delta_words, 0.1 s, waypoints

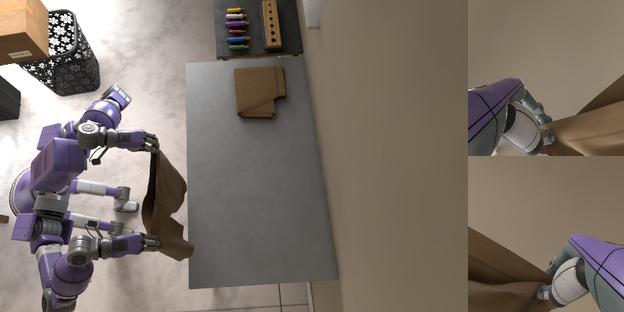R -282 1117 95, 57 82 7, 82 -57 9, 0, tips 14 39 124, 22 50 125, 3 50 126, -12 47 122. L -303 1114 408, 57 82 1, -82 57 -1, 0, tips 14 -39 123, 22 -47 125, 4 -47 126, -12 -47 121. Base. Camera 1627, -2 95 32, 100 2 0

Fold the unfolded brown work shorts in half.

R up 2 tipaway 0t508545472i496472484m502484491r500500500 L away 1 tipaway 0t507462477i495525485m501513492r500499500
